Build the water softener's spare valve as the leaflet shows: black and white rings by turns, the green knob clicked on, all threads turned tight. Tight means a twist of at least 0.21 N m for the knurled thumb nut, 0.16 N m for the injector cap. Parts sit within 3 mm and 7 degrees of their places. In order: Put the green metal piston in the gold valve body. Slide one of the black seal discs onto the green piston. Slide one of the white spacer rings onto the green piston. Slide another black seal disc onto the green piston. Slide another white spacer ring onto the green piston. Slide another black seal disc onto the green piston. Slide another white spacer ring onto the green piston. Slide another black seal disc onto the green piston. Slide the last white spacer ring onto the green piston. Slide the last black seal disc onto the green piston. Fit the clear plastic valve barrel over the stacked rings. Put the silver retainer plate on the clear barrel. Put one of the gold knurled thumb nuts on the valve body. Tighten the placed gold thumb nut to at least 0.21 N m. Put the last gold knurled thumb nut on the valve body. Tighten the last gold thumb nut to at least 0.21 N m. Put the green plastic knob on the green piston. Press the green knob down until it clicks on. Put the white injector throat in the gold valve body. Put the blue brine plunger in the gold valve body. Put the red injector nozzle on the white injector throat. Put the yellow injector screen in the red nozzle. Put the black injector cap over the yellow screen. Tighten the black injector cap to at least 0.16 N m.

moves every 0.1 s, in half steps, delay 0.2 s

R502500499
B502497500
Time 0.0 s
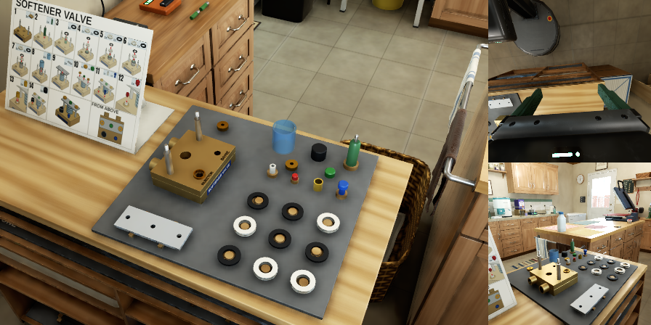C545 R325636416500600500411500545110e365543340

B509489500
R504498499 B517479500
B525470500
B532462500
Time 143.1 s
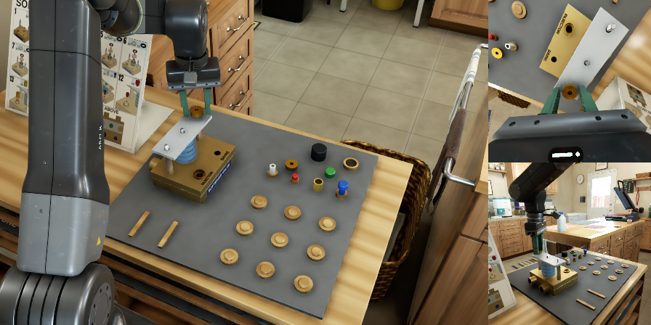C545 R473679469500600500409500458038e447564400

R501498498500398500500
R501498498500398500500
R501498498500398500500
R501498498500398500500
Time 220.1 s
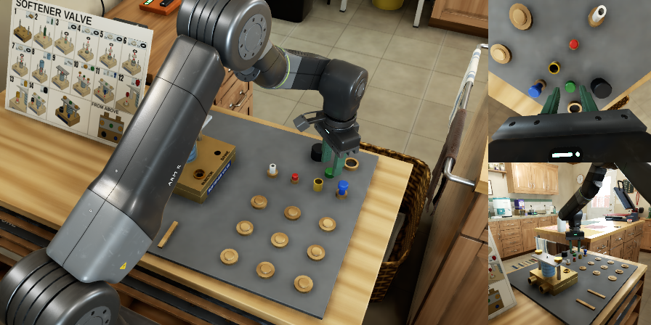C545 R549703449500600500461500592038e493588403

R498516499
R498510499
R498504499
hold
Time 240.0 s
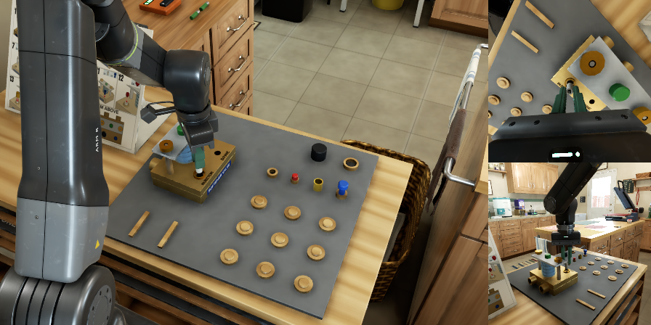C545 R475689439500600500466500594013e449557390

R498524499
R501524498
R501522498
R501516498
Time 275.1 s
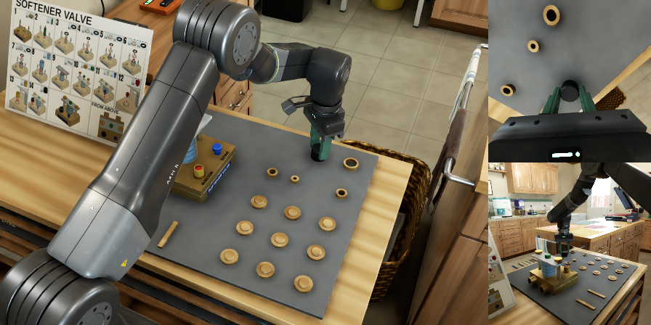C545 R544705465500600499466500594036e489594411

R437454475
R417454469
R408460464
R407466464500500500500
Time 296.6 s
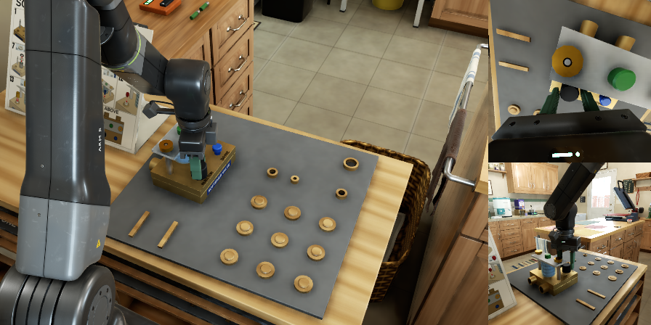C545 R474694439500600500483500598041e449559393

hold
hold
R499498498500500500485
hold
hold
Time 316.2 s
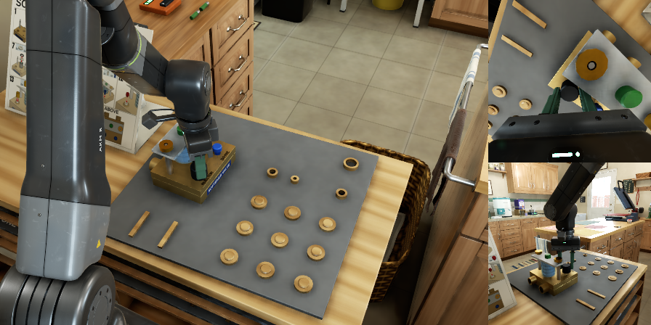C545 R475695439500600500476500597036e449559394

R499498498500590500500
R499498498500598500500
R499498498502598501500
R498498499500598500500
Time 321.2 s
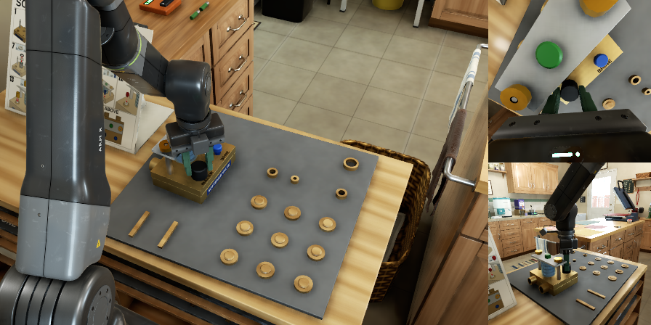C545 R475695439500600500595500533046e450559394

hold
hold
R499498498500478500500
R499498498500438500500
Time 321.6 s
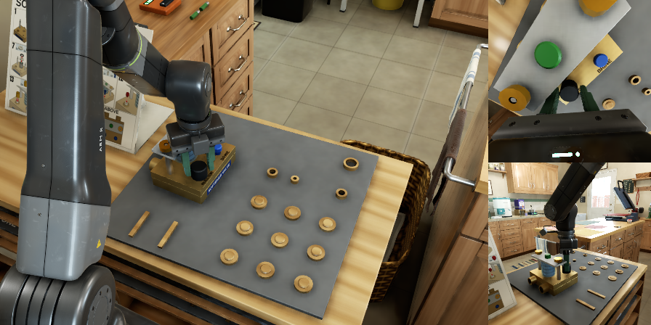C545 R475695439500600500594500535041e450559394

R501498498500410500500
R501498498500402500500
R499498498500402500500
R499498498500402500500
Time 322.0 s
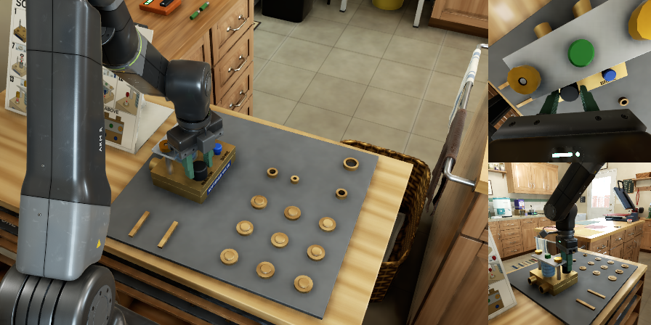C545 R475695439500600500560500580041e450559394

R501500498500402500500
R501500498500402500500
R499498498500426500500
R499498498500466500500
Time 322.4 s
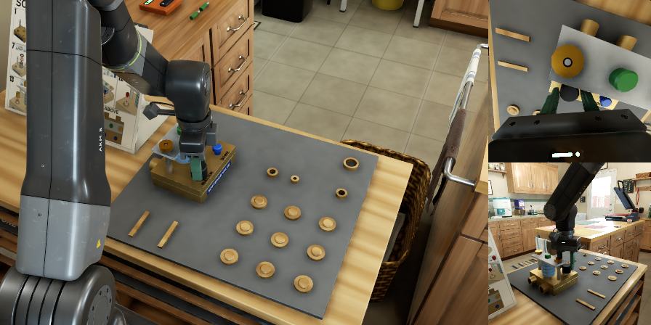C545 R475695439500600500489500599041e450560394

hold
hold
R501498498502500501485
hold
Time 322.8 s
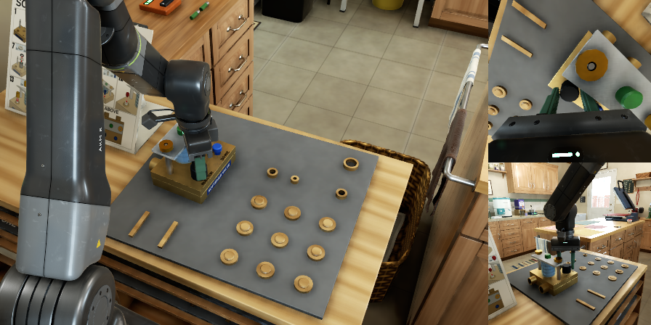C545 R475695439500600500474500597041e449559394

R499498498500500500500
hold
hold
hold
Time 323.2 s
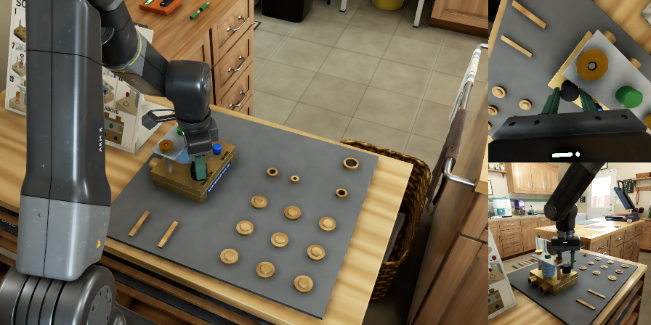C545 R475695439500600500474500597036e449559394

R501500498500508500500
R501500498500542500500
R501500498500580500500
R501500498500598500500
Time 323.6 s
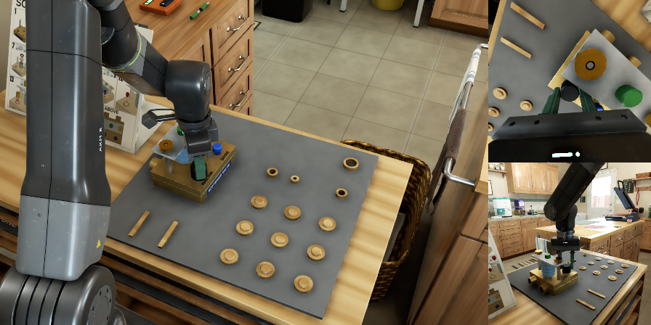C545 R475695439500600500496500600036e449559394

R501500498500598500500
R501500498500586500500
R501500498500568500500
R498500499500540500500
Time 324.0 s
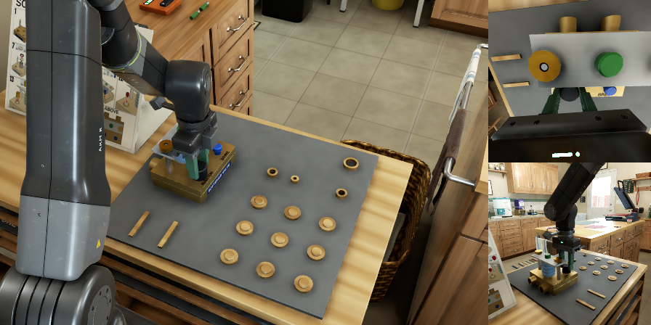C545 R475695439500600500559500581036e450559394

hold
hold
R501498498502504501510
R501498498502504501506
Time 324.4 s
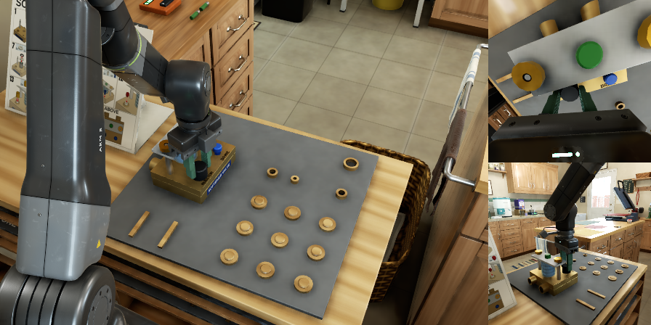C545 R475695439500600500567500574035e449560394

R501498498500504500500
hold
hold
R499500498
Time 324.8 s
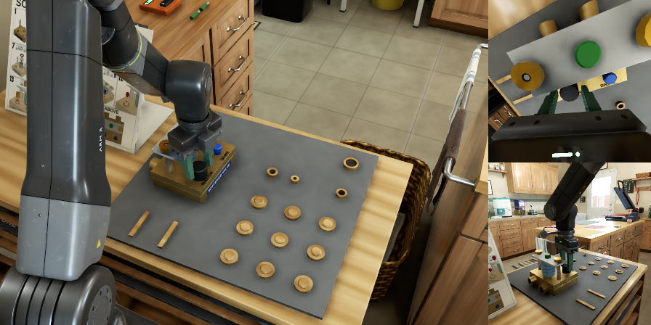C545 R475695439500600500568500573041e450559394

R499496498
R499480496
R498458493
R496434486
R492416477
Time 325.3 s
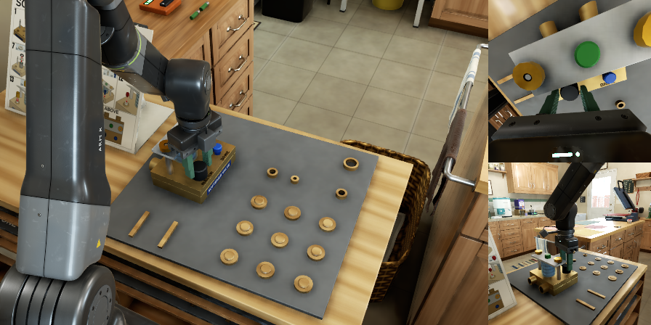C545 R474690439500600500568500573041e449557390

R490408470
R489408466
R488416463
R488428463
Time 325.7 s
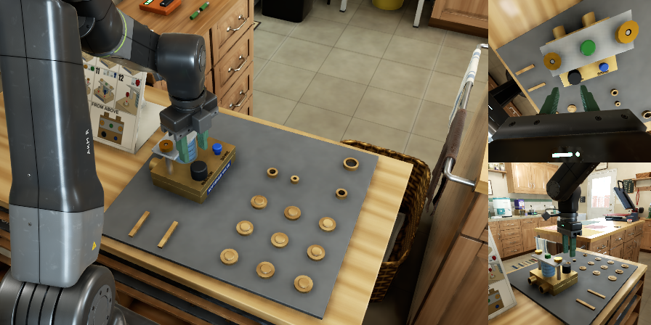C545 R473674434500600500568500573041e445548373

R490444470
R492460477
R493476481
R496488486
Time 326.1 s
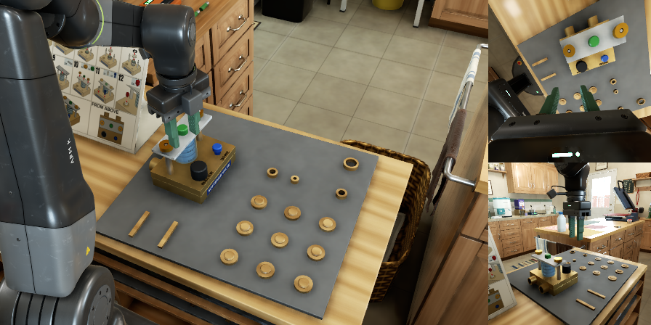C545 R470658427500600500568500573041e442543359

R498498493
R499502498
hold
hold
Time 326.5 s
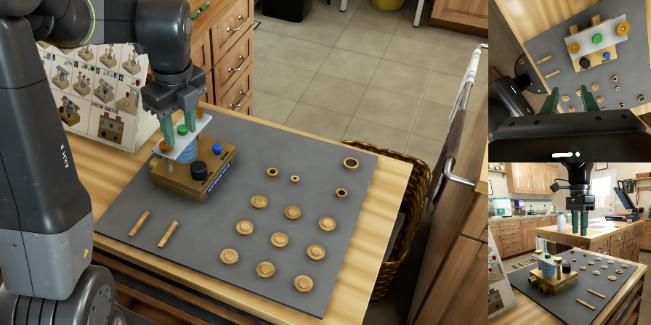C545 R469657425500600500568500573041e442542356

R501500498
hold
hold
hold
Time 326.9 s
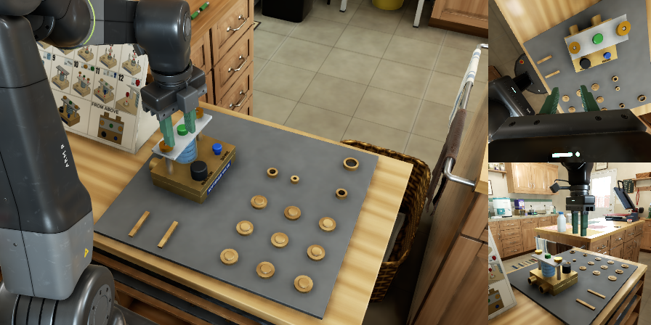C545 R469657425500600500568500573041e442542356

hold
hold
hold
hold
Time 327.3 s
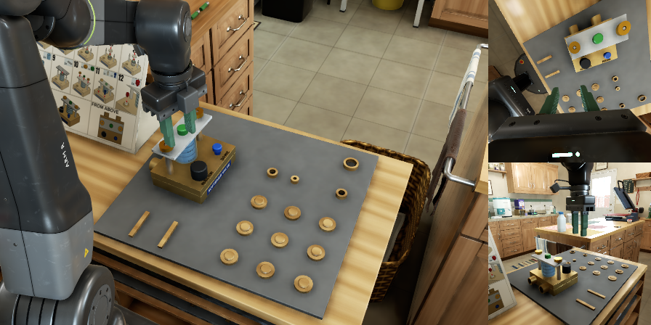C545 R469657425500600500568500573041e442542356

done
